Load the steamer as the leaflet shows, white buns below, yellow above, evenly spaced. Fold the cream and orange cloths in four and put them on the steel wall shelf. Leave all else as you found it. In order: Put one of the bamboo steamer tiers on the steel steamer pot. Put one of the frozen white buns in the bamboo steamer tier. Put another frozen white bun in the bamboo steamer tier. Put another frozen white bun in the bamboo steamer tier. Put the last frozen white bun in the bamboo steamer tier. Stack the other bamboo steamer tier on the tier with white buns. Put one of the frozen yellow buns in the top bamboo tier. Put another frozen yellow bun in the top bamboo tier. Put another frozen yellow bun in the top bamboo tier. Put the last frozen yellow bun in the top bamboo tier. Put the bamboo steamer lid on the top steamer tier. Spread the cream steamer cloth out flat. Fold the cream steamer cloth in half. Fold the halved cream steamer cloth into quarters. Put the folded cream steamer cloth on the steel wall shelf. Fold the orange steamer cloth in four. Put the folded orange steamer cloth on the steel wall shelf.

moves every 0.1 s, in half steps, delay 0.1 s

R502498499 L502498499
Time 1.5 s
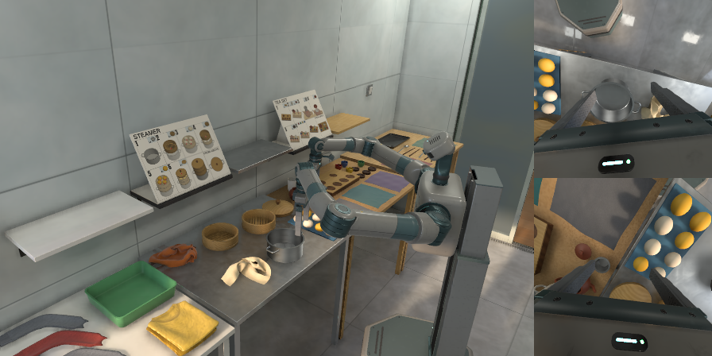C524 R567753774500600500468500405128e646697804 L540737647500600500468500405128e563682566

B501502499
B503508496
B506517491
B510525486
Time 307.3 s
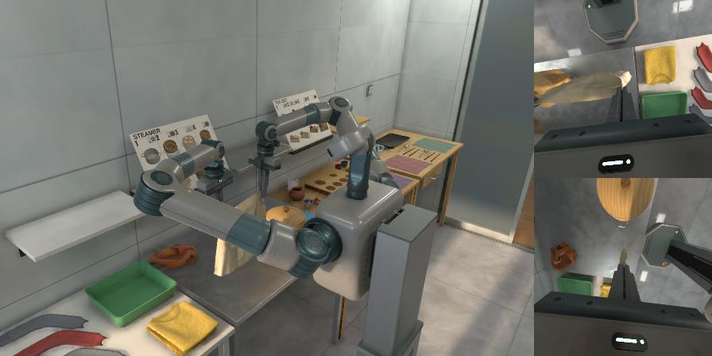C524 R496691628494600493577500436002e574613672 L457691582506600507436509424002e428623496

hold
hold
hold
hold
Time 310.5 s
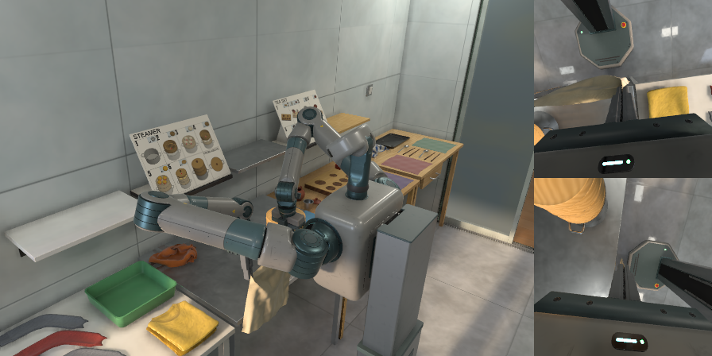C524 R524739605510599511577500436002e545622662 L484739558511599491436500423002e423642506

R492574507 L492572507
R482568516501500502500 L481568514504500501500
R472562524 L472562524506500500500e496546499
R462552533 L462552533509498501500e496536493
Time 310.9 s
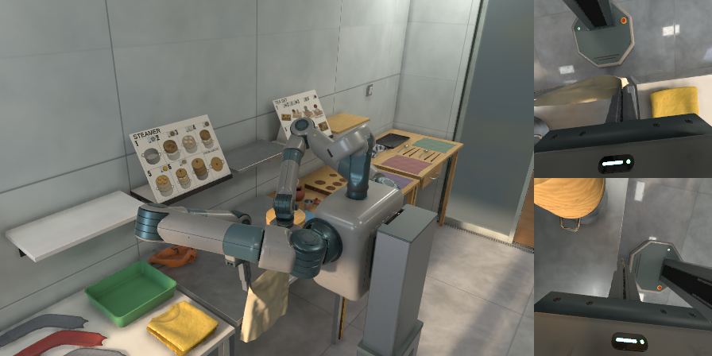C524 R522752607510599511577500436002e539633663 L482752560511599492436501423002e421653509

R455544537e509560529 L456544539511498501500e496528487
R451538543e513558529 L451538543513498500500
R449534543 L447534544513498500500
R447532546500500500500 L447532544513498500500
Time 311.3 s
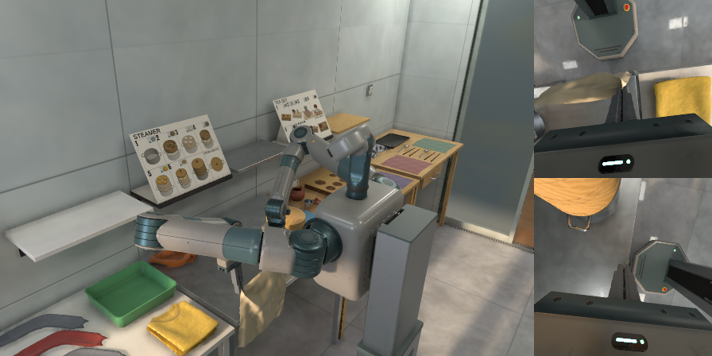C524 R514761614510599511577499436002e540643667 L474760567511599498436505423002e420658507

R447528544499500498500 L445528545513500500500
R447524544498500494500 L445524545514500498500
R447520546496502493500 L444522547516500497500
R447518546495502491500 L444518547518498496500e498520482
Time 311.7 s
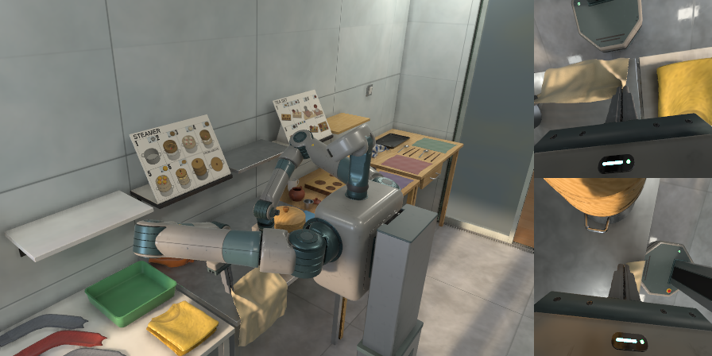C524 R503766623513599509576496436002e540649668 L463766576513599506437513424002e420664503

R447516546495502491500 L444518549518498496500
R447518544494502489500 L444518547518498496500
R447520544494502489500e480536490 L446520547517500495500
R449524543492502488500e474544485 L445526545517500493500
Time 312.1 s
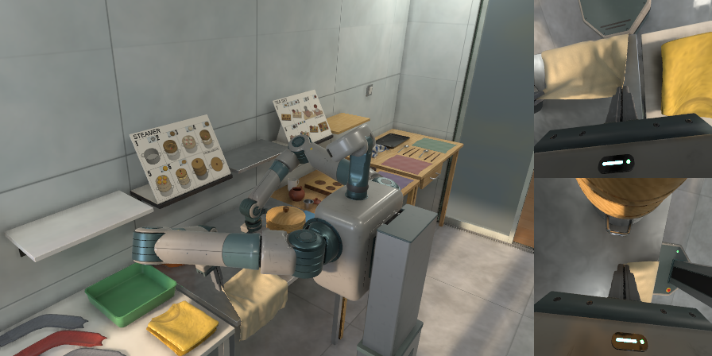C524 R495769630519598506575489435002e539654668 L454769583515598515438521425002e419666501

R453526542489502485500 L447528544517500493500
R454530540486504483500 L449532543516498491500
R455532537486504481500 L453534542518498490500
R458534534486504483500 L458534539515500489500
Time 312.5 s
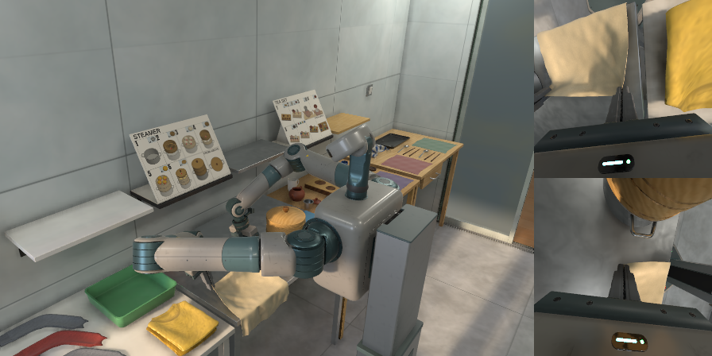C524 R485775638530595497572475435002e533665665 L443776592522594525440533427002e420675499

R465530530487504485500 L462530533514500491500
R474524523490504488500 L470524526512500492500
R483516518493502490500 L479518519509498495500
R491510511 L489510512
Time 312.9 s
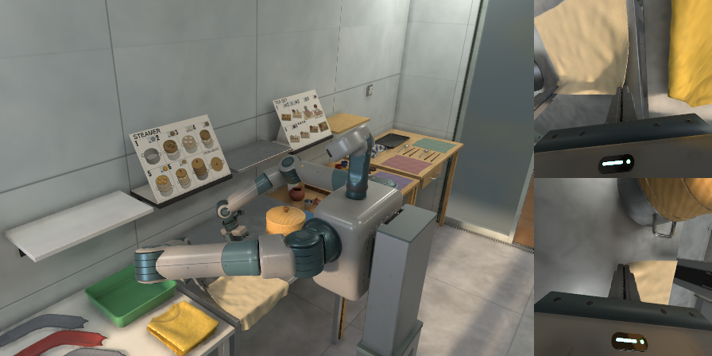C524 R479779643538592490568465435002e529674660 L438780597527591531441541430002e420681499

L495502506
hold
hold
hold
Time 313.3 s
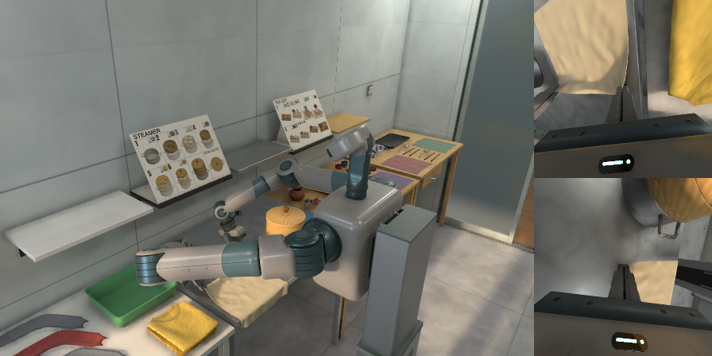C524 R478781644539591489567463436002e527677658 L436781598527591532442542430002e420683499

hold
hold
R504498501 L504498501
hold
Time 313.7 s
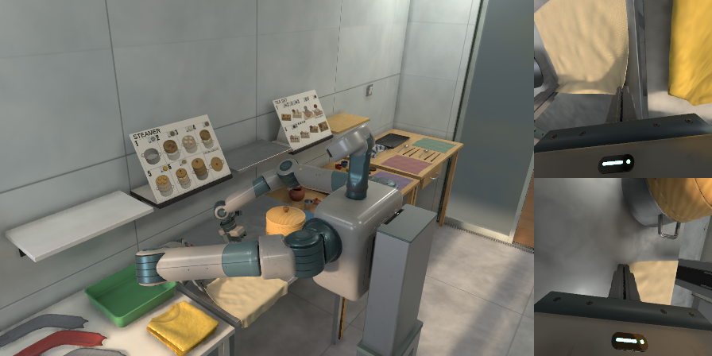C524 R478781644539591489567463436002e527677658 L436781598527591532442542430002e420683499

hold
hold
hold
R501498502497500499500 L499498503502502499500
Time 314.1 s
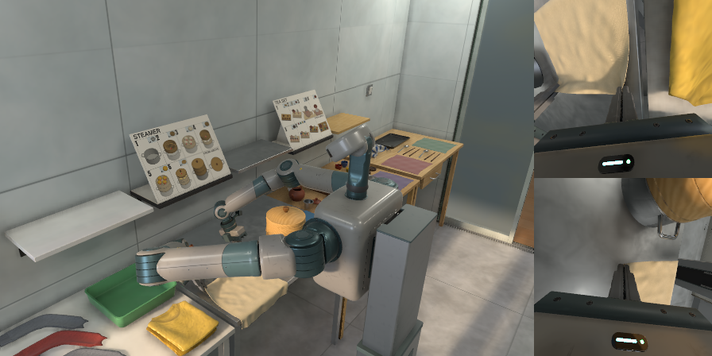C524 R479781644539591489567463436002e527677658 L437781598527591532442542430002e420683499

R497498505497502497500 L497498505
R493500511494502494500 L495498510503500497500
R492500513493502492500 L492498513505500496500
R490500514493502492500 L490500514505500496500
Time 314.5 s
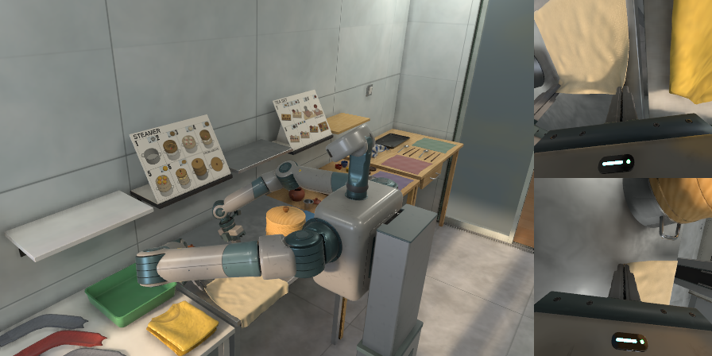C524 R477781646542590486565459436002e525681656 L435781599528590534442544431002e421684499

R491500511493502492500 L489500512505500496500
R493498511494502494500 L492500509e502506508
R498498507 L496498508504500499500
R501498504
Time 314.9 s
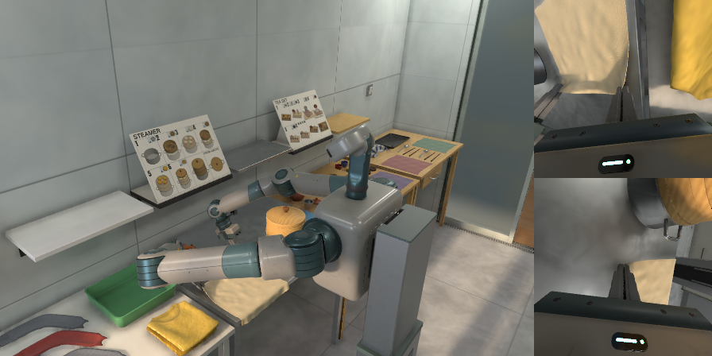C524 R475781647546587482563454437002e522684652 L434782601530589536443546432002e421686500

hold
hold
L502498499
hold
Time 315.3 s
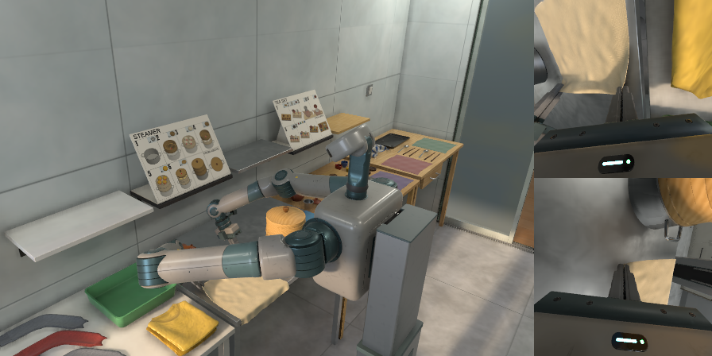C524 R475781648546587482563454437002e522685651 L433782602530588536443547433002e421686500

hold
hold
hold
hold
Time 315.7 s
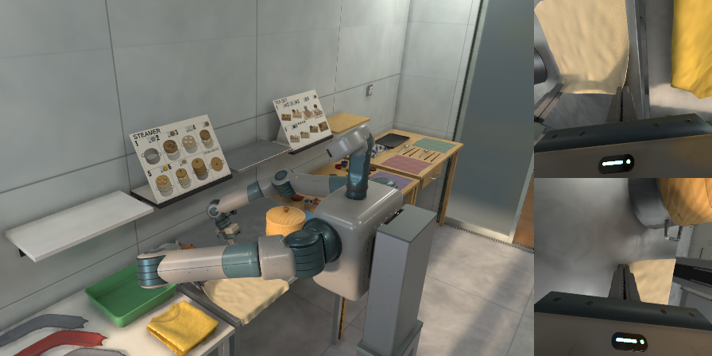C524 R475781648546587482563454437002e522685650 L433782601530588536443547433002e421686500

R505480503501498504500 L506484500
R508460504504496507500e512456525 L510468499
R511434507506492513500e529424545 L516448497
R515418508507490517500e535410552 L522436495
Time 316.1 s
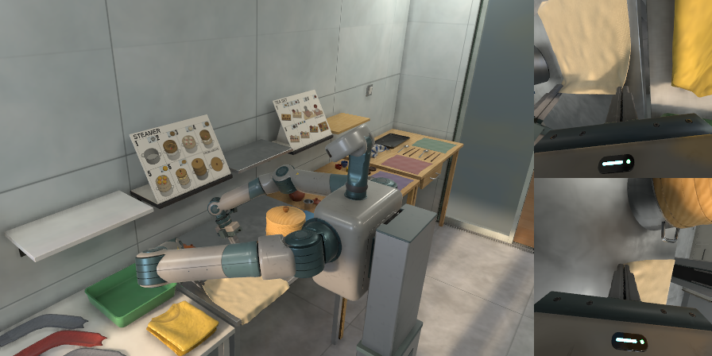C524 R475777648544589484565457437002e523682653 L434779601530588536443547433002e421684500

R515406508510490518500e540406548 L524428497e496478493
R511402509510490518500e540408542 L526428496e495464491
R506402511510488518500e537414532 L524426497e494456495
R502402512508488518500e535418525 L526428496
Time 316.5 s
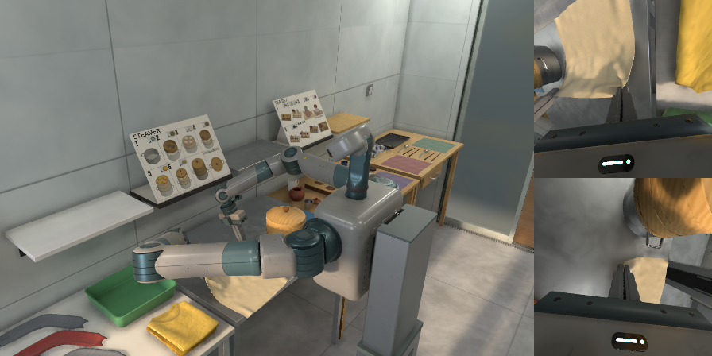C524 R477761650534594492573468439002e531664662 L437767601530588536443547433002e420678497

R498410513507484517500 L529428497
R493420513505482515500 L533430498
R490438509502474512500 L537432499
R490450509499470509500 L540434500
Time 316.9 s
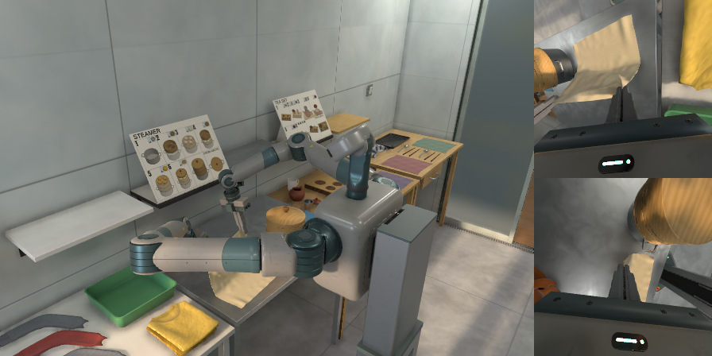C524 R476745652524597500583479448002e538649667 L443753600530588536443547432002e419668494

R490460507496466508500 L542438501500504506500
R490462507496466508500 L545440503498506515500
R489462506496466508500 L549444503500508521500
R490462507496466508500e504482499 L554446504501510523500
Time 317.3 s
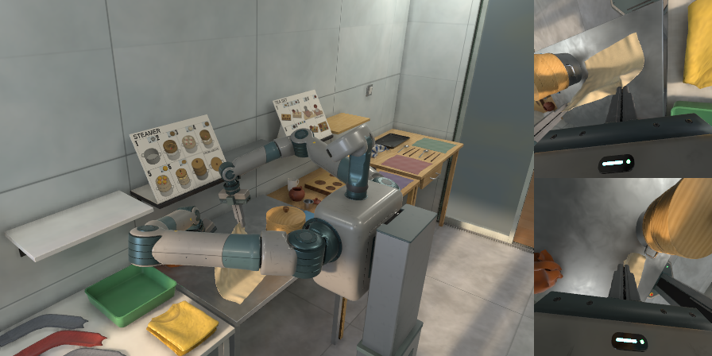C524 R473738654520598502592482466002e540646668 L450743601524590536438543434002e419660496

R488462508496464508500 L556452503501510523500
R485462507496464508500 L556456505499510523500e509442543
R483464507495464506500 L558458505499508523500e511444549
R483464507495466506500 L559458507499508523500
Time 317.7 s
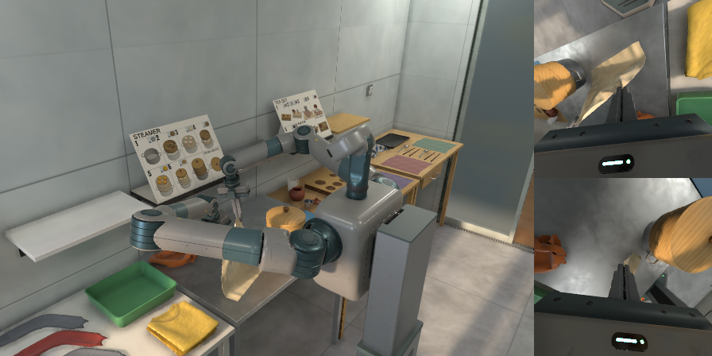C524 R471733655515599503598485485002e541643668 L458736601515593535430535437002e420653499

R482464510496466508500 L561458506501508523500
R482464508496466508500 L561460506501510523500
R482464508496466508500 L561458506501510523500
R483462505496466508500 L559458507498508521500
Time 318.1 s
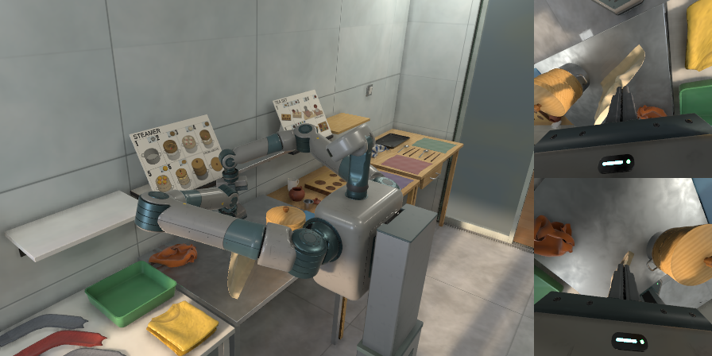C524 R467726657510599503599489508002e543641668 L470728603502594535422523442002e424642511

R483462505496464508500 L559458507498508521500
R481464506496464508500 L559458507501508523500
R481464506494466508500e499496498 L561458506501508523500
R481464506496466508500 L558458505501508523500
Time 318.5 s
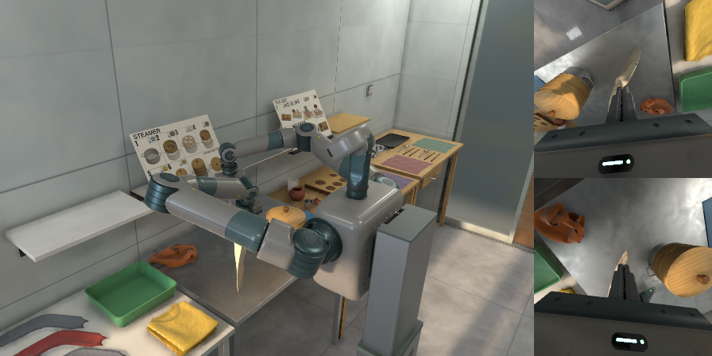C524 R464721658506600503596494527002e543640669 L478722604492593535418514445002e428635520

R483466505496468508500 L554460506500508521500e548444567
R487470504495472506500 L549466503500508519500
R489476504497478505500 L539472503498506515500
R492480502499482504500 L530478501499504511500
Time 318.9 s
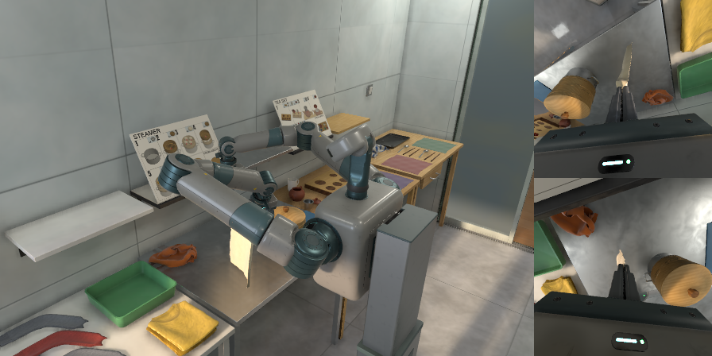C524 R461715659502600500589498545002e544639669 L488715605482592536414503449002e436625531

L519486500500502506500
R497492499
hold
hold
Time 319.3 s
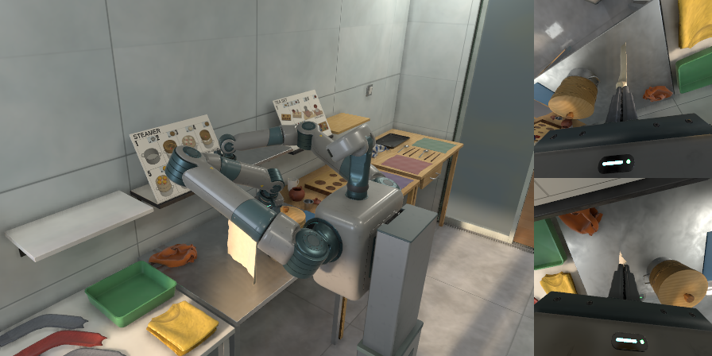C524 R460713659500600500587500550002e544639669 L490713605479591536413500450002e440621536

hold
hold
hold
L503500495
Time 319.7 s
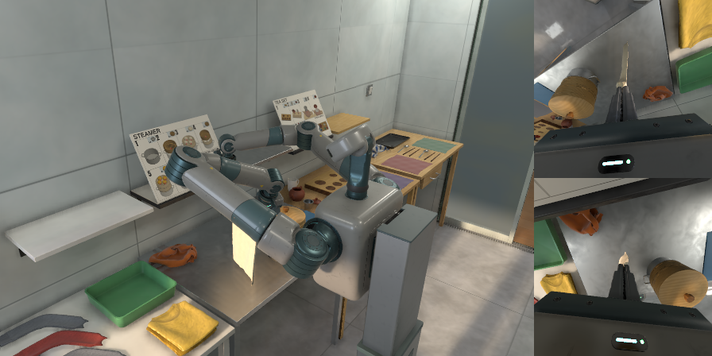C524 R459713659500600501587500550002e544639669 L490713605479591536413500450002e440621536

R501498497
hold
hold
R501498497 L501498497
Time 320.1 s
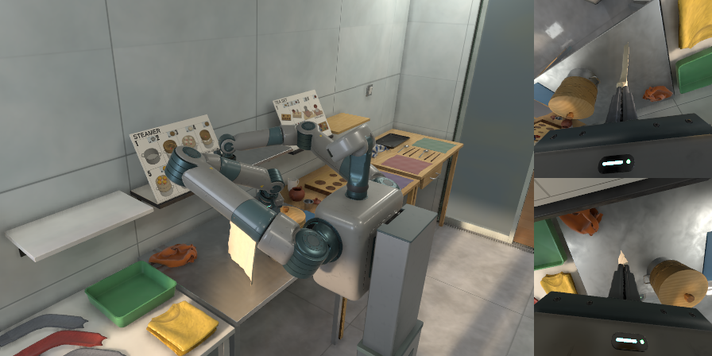C524 R459713659500600501587500550002e544639669 L490713605479591536413500450002e440621536

B497499508
B492498524
B487497541
R503494491500500500500 B483495553
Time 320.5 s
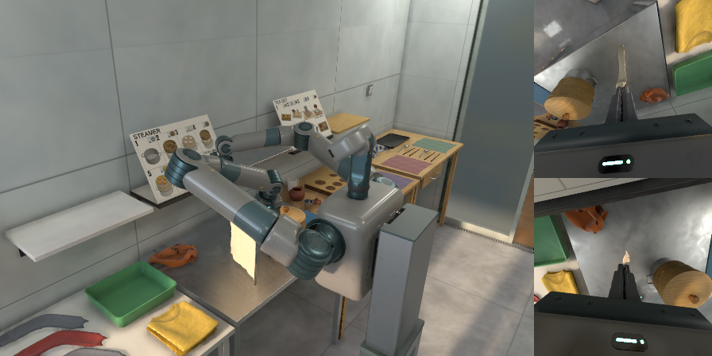C524 R455714653500600500584500554002e541639667 L489714600477591535416500446002e441621531

B480494562
B479494566
B480494564
R501500502 B482495556
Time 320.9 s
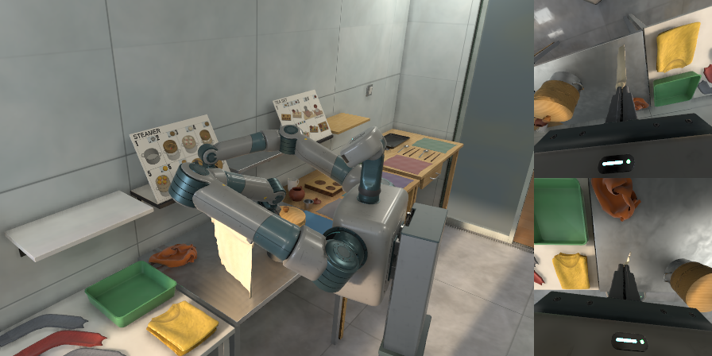C524 R441713620500600500571500570002e521639651 L485713576471591530429500430002e453621497

B486496544
B492498527
B497499511
hold
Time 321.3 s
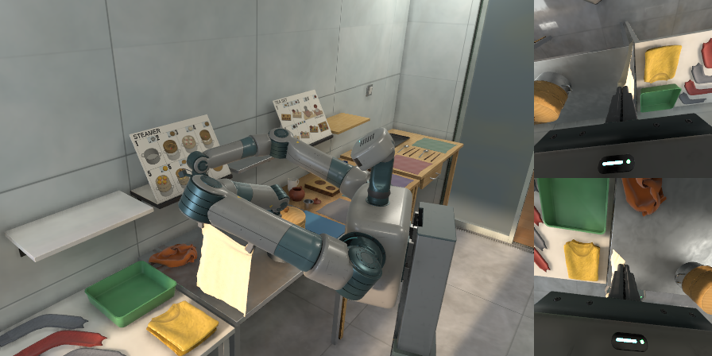C524 R437713606500600500565500576002e513639644 L485713565468591527435500424002e460621484

hold
hold
hold
hold
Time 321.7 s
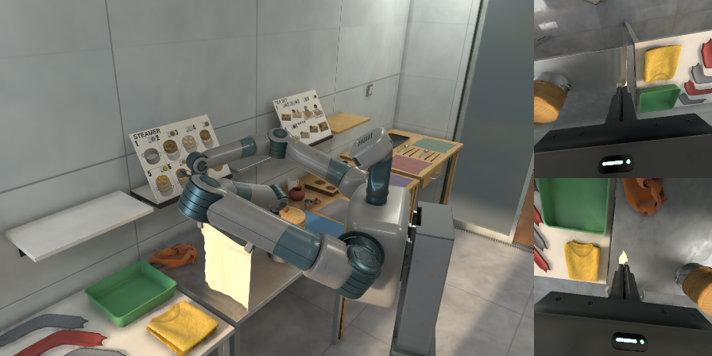C524 R437714606500600500565500576002e513639644 L484713566468591527435500424002e460621484

hold
hold
hold
hold
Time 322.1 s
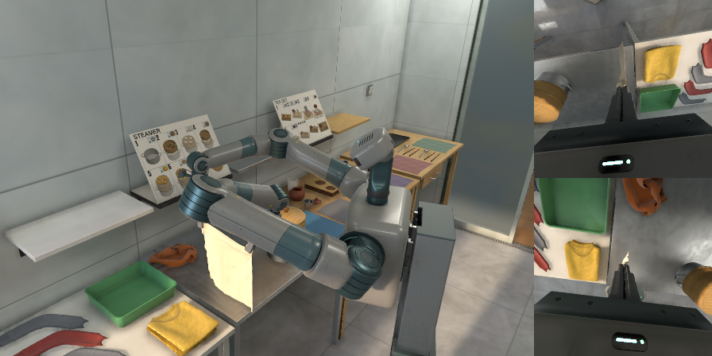C524 R437713606500600500565500576002e513639644 L485713566468591527435500424002e460621484

hold
hold
hold
hold
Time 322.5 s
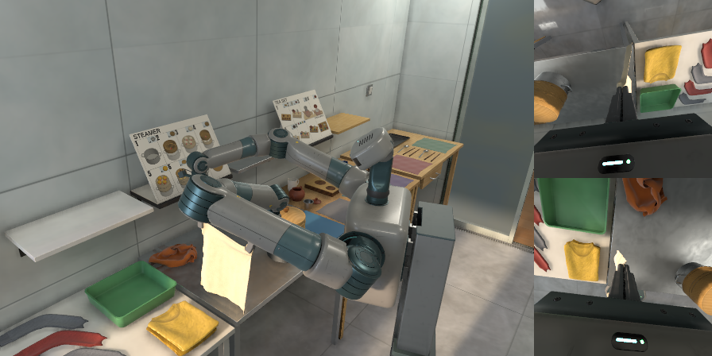C524 R437713606500600500565500576002e513639644 L485713566468591527435500424002e460621484

hold
hold
hold
hold
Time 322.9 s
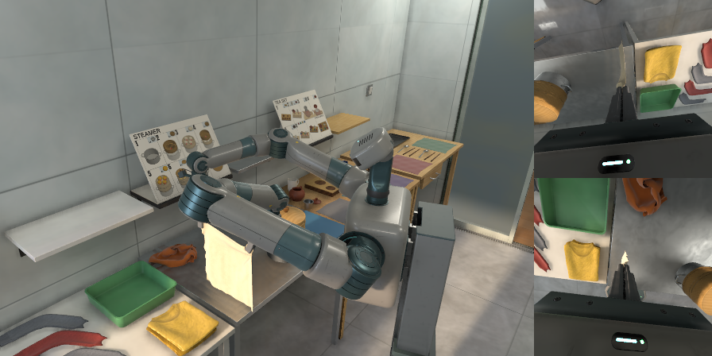C524 R437713606500600500565500576002e513639644 L485713566468591527435500424002e460621484

hold
hold
hold
hold
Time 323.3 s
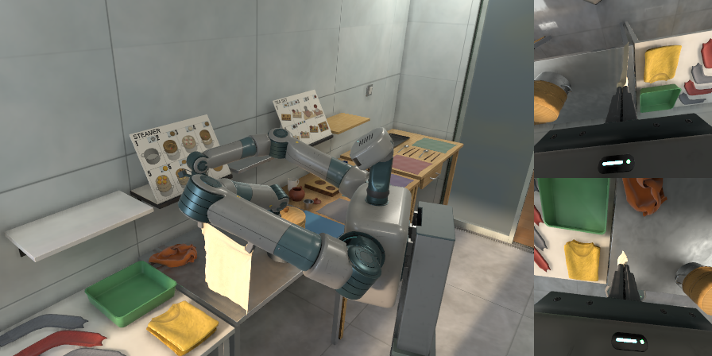C524 R437713606500600500565500576002e513639644 L485713566468591527435500424002e460621484

hold
hold
hold
hold
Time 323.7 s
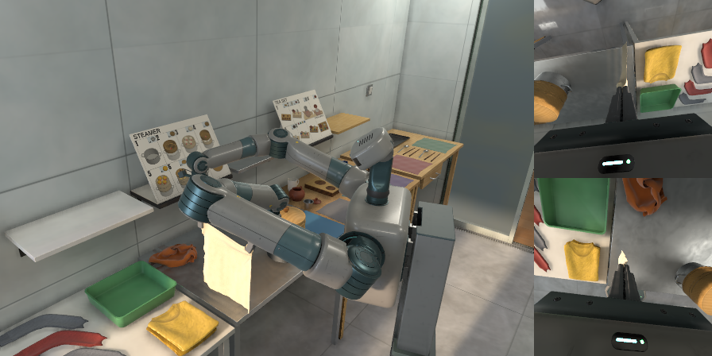C524 R437713606500600500565500576002e513639644 L485713566468591527435500424002e460621484

hold
hold
hold
hold
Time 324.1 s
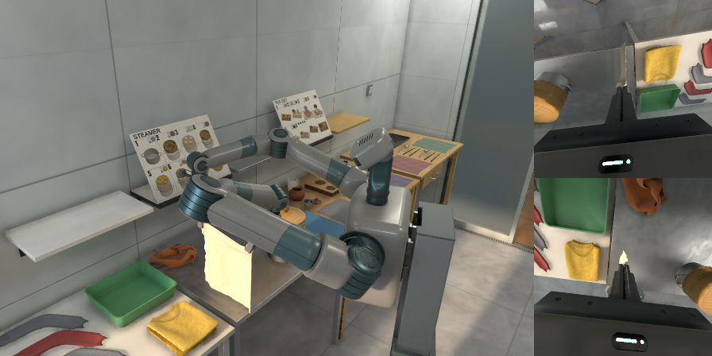C524 R437713606500600500565500576002e513639644 L485713566468591527435500424002e460621484

hold
hold
hold
R508504504 L508506504
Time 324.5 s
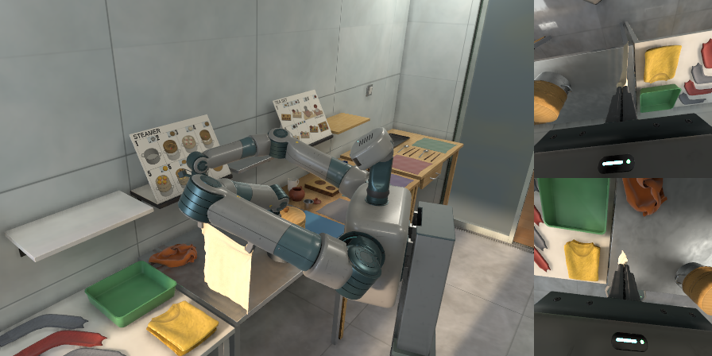C524 R437713606500600500565500576002e513639644 L485713566468591527435500424002e460621484

R512514513 L512514513
R519524521 L520524523
R524532528 L524530530
R527536531 L529536533
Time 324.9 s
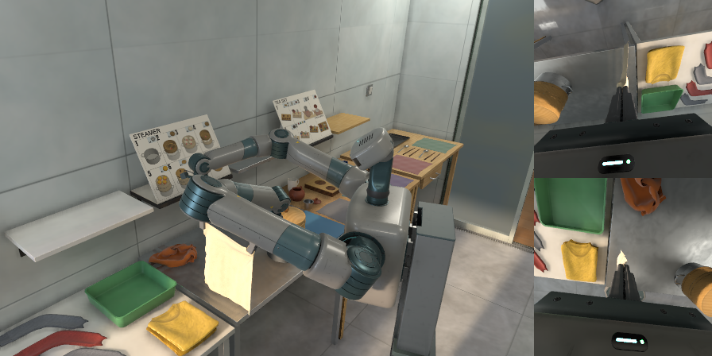C524 R439716609500600500565500576002e515640646 L486716568468591527435500424002e460622488

R527536533 L531538532
R529536533 L531536532503498501500
R529534533 L529536533503498503500
R529534533e522516529 L529536533503500503500
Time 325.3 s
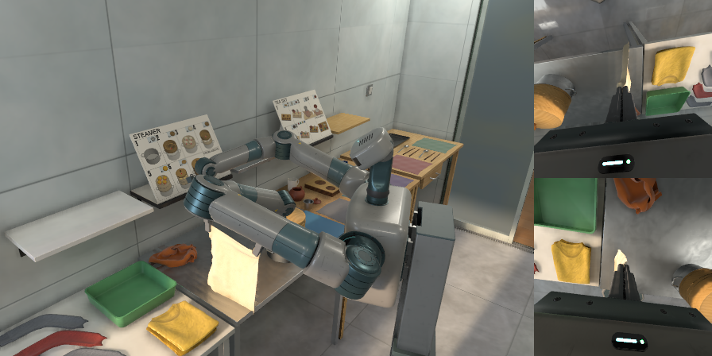C524 R444723615500600500565500576002e519643652 L491723574468591527436500423002e461627498

R531534530e521514527 L531536532503500503500
R531534532 L531534532503500503500
R531534530 L531534532503500503500
R529534533 L531534532503500503500
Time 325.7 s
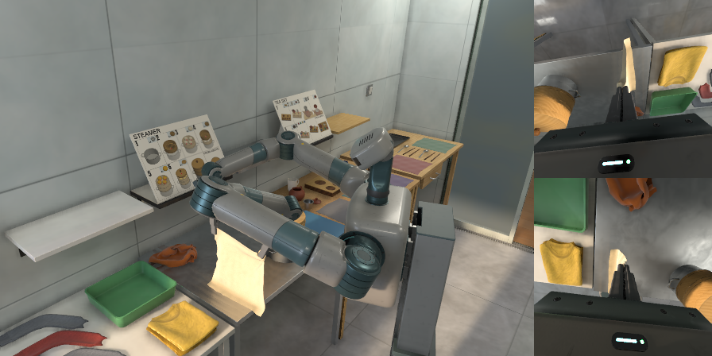C524 R449730621500600500565500576002e523646658 L496730581466589528436500423002e462632510

R529534533 L531534532503500503500
R529534533 L531536532503500503500
R531534530 L531536530503500503500e519532553
R531534530 L531534530505500503500
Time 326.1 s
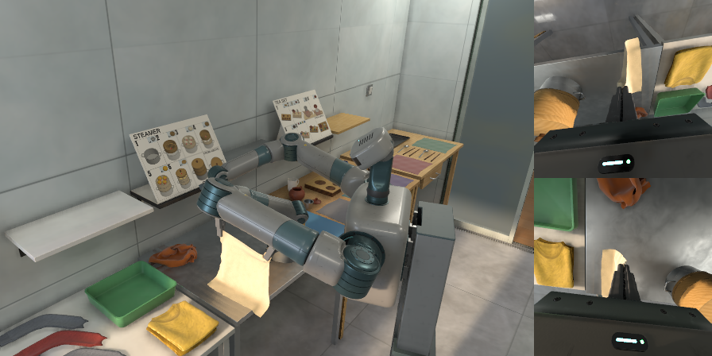C524 R454737628500600500565500576002e529650664 L502737588464588530436500423002e466640522

R531534530e521516521 L531534530505498503500
R529534533502498499500 L529534531505496503500
R529534531504498499500 L529536533505496503500
R531536532503500497500 L529536531507496502500
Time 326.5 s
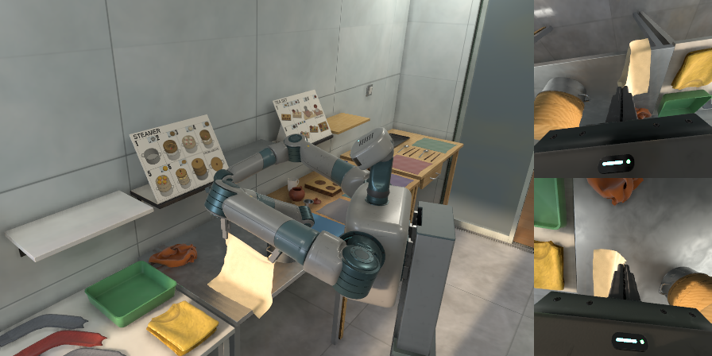C524 R459742633500600500564500577002e532652667 L506743593462587532437501422002e469644529

R529536531503500497500 L531536530507496502500
R529536533503500497500 L531536530507494502500
R529534531 L531534530507494502500
R528532529504500499500 L528532529e515558529
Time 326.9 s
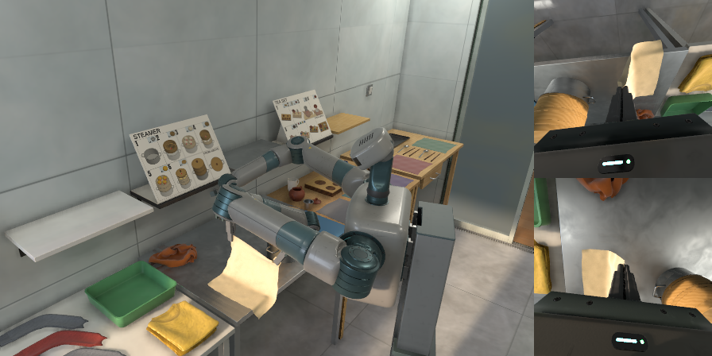C524 R464749639502600502564497577002e536655671 L511749599460585534439503421002e473652537

R525528526 L524528524504496501500e508566518
R521522519 L519522519e506558513
R514516512502500499500 L514516512504496501500
R509508508 L509510508503498501500
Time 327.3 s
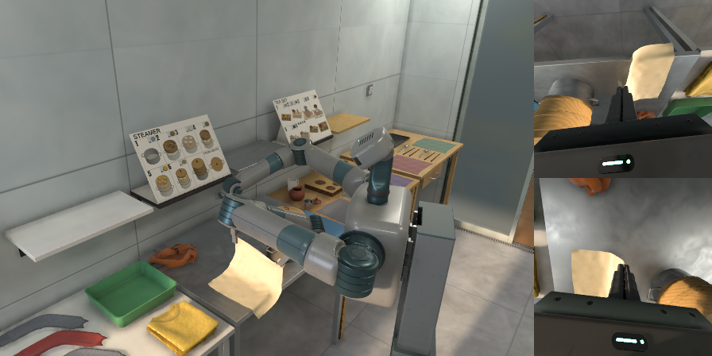C524 R468754643503600503564496576002e539658673 L515754603459584534441504419002e476661542

hold
R502498499
L501498497
hold
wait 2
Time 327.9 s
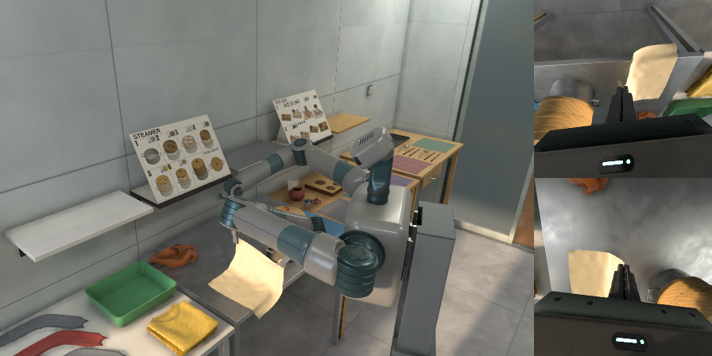C524 R468755644503600504564495576002e540658674 L516755604458584535442504419002e477664544

L501498496
R501498496
hold
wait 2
R501496497
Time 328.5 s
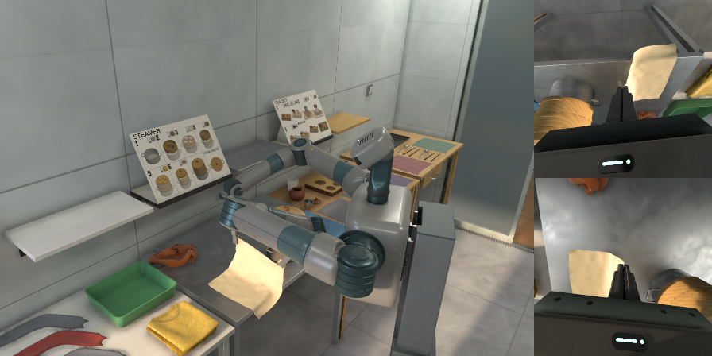C524 R468755644503600504564495576002e540658674 L516755604458584535442504419002e477664543

hold
R498498494501500497500 L498498492502496499500
R494498487503500497500 L493498485505490496500
R489500478506500494500 L486500477508484493500
R482502470510500493500 L479502467513476489500
R478504465512498490500e439498452 L473506462515472487500
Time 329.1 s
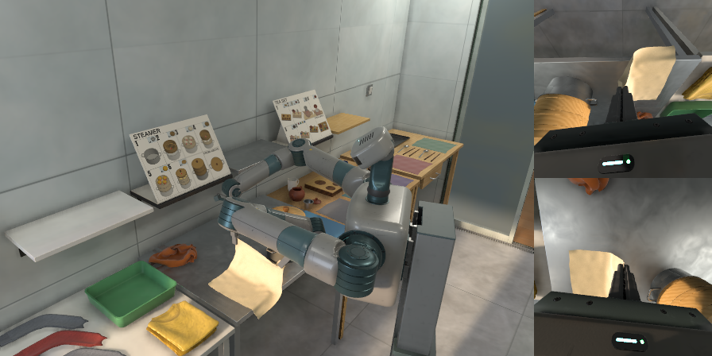C524 R467756643504600505564493576002e537658672 L515755602458584535446507416002e476665542

R476504464512498490500 L472506458517468486500
R476502464512500490500 L472508458515468487500
R477504465512500490500 L473510460515468489500
R477508465513500489500 L476512464515468489500
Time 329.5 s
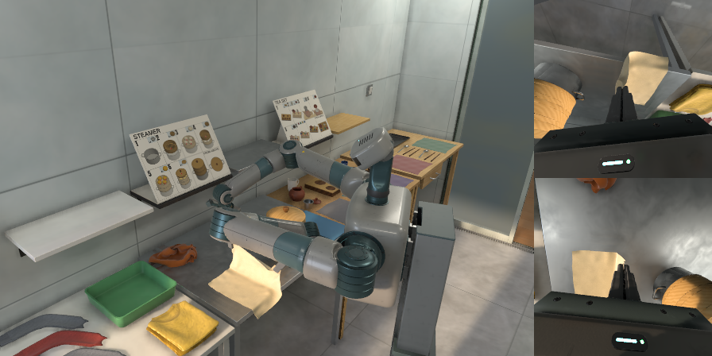C524 R463757637511599512563484576002e527658664 L510757596459584535462519409002e469670534

R477510465513500489500 L477512465517468488500
R477512465514500491500 L480514469517468486500
R478514465512500492500 L480514471517468488500
R480518469512500492500 L483516472517468488500
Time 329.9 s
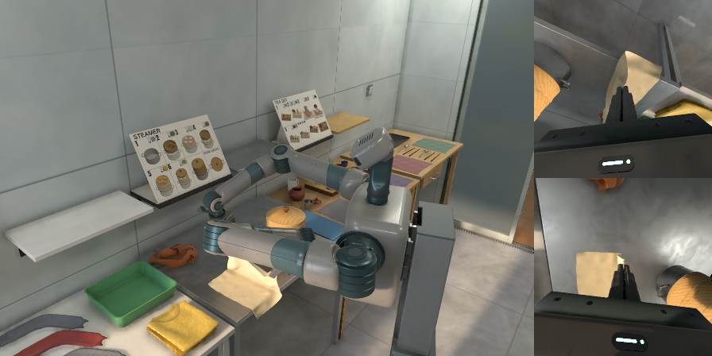C524 R458759631518596520562473574002e515661652 L505760590458584535485532406002e464679524

R480520469512500490500 L483518472517468488500
R480522471512498490500 L483520474517468488500
R480522469512498492500 L481522474517468488500
R481524473514500491500e456530426 L481522474517468488500
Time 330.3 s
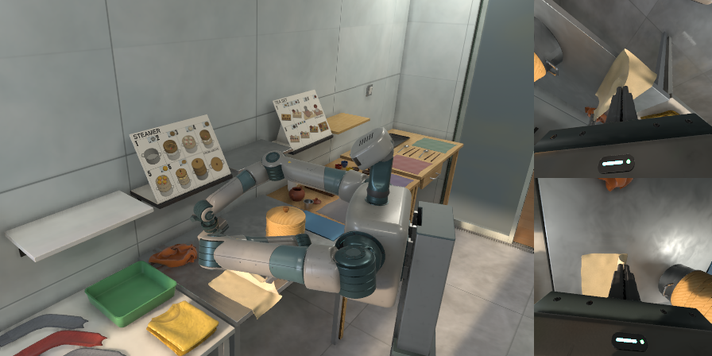C524 R454762626523594525560466572002e509664644 L502763586458583536503541409002e462685518

R481524473514500491500 L484522476517468488500
R483526474512500492500 L486522475517468486500
R483528474510500493500 L484526476519468488500
R484530476510500493500 L484530476519468488500
